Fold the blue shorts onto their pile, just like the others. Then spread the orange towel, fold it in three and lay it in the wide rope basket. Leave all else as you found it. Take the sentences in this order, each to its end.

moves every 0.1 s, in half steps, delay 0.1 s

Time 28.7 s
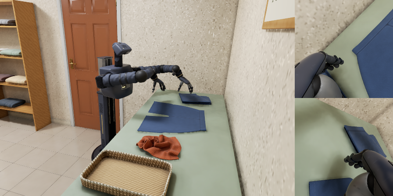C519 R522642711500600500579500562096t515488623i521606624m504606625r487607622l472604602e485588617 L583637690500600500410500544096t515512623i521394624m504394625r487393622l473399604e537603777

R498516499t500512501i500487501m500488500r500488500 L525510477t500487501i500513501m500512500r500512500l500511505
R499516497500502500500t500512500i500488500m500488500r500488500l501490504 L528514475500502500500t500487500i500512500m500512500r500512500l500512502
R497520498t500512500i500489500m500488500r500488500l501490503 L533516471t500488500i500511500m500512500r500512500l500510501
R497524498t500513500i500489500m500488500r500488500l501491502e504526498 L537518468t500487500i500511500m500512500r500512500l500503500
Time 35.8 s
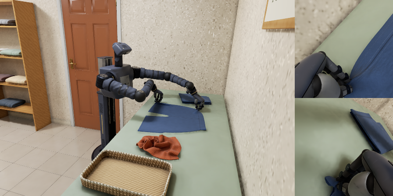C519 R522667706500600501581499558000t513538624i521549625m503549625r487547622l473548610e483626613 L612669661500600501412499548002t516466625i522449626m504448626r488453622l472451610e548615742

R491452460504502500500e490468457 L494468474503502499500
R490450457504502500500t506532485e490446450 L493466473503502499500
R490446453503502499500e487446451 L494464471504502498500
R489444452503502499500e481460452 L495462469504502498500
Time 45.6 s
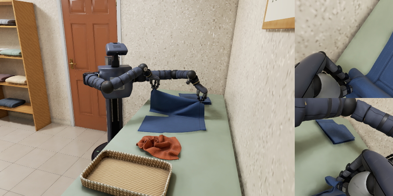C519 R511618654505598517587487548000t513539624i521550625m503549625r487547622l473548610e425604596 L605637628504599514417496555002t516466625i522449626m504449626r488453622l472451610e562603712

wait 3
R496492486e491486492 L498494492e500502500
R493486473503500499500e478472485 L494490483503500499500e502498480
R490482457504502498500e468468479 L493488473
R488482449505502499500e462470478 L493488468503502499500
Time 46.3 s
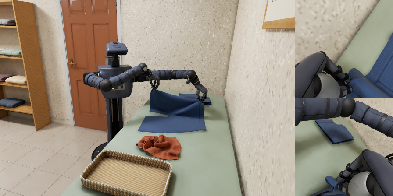C519 R511616650506598518587486548000t513539624i521550625m503549625r487547622l473548610e423601594 L605636626504599515417496555002t516466625i522449626m504449626r488453622l472451610e563603710

R487488442505504499500e462474478 L493490464504502498500
R485494438505504499500e457474478 L491494460505502499500
R484502435505504499500e455476478 L491502460505502499500
R485510434505504499500e455482481 L489508459504504498500
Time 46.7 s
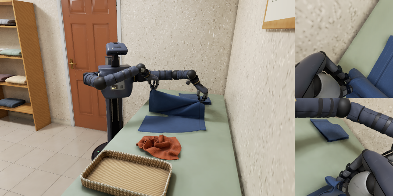C519 R508614638507597521588483545000t513539624i521550625m503549625r487547622l473548610e414595589 L603635618505598518417494556002t516466625i522449626m504449626r488453622l472451610e563602702

R484518435505504499500e460502481 L492510458504504498500
R484526435505504499500e464526482 L491516460504502498500
R484532435505504499500e468534484 L491520460504502498500
R484536435505504499500 L492522458504504498500
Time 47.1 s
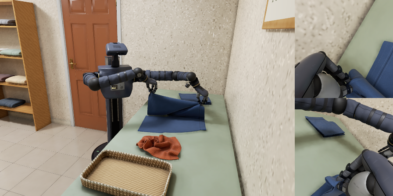C519 R505619624509596525589480541000t513539624i521550625m503549625r487547622l473548610e406596585 L601637609507598520419494558002t516466625i522449626m504449626r488453622l472451610e563602693

R486538436505502499500 L492524458505504499500
R486540436504502498500 L491526460
R485544434504504498500 L491528460504502498500
R484546435505504499500 L491528460504504498500
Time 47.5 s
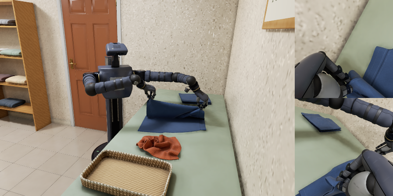C519 R502627610512595529589477539000t513539624i521550625m503549625r487547622l473548610e400605583 L600643601508597523420493559002t516466625i522449626m504449626r488453622l472451610e562604684

R484552435505504499500 L489532459504504498500
R486556436505504499500e482536499 L491536460504502498500
R486558441504504498500 L493538464504502498500
R487558446504504498500 L494536466503502499500
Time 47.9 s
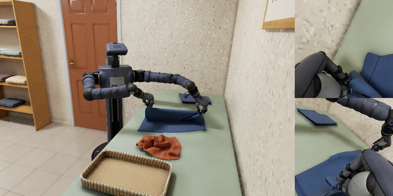C519 R500638596514594532590475535000t513539624i521550625m503550625r487547622l473548610e396613582 L598650592511596527421492561002t517466625i522449626m504449626r488453622l472451610e560606675

R489554455 L494532471503502499500
R491546460503502499500 L493528475503502499500
R493538468503502499500 L496524479501502498500
R493530475 L496518484501502498500
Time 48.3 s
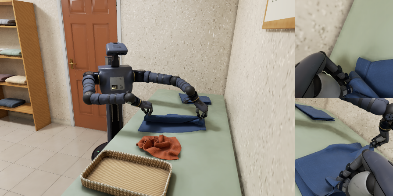C519 R498650587516593535590473533000t513539624i521550625m503550625r487547622l473548610e395621583 L597657586511595529422491562002t517466625i522449626m504449626r488453622l472451610e558608668

R495516485 L498510492
R498504496500500500500
hold
hold
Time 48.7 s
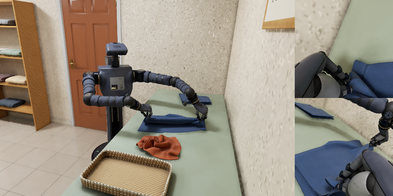C519 R497653584516592535590472532000t513539624i521550625m503550625r487547622l473548610e395623583 L596659584512595529422491562002t517466625i522449626m504449626r488453622l472451610e557609665

hold
L500500500
Le501490498
R498500499
R498504496501502498500 L501500498503502499500
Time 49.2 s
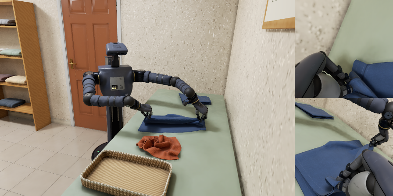C519 R497653584516592535590472532000t513539624i521550625m503550625r487547622l473548610e395623583 L596659584512595529422491562002t517466625i522449626m504449626r488453622l472451610e557608665

R496508491504502498500 L499506495506504497500
R495514485506502497500 L497510489510506494500
R492516482506502497500 L496512486514508492500
R491520479509504496500 L496512486515510490500
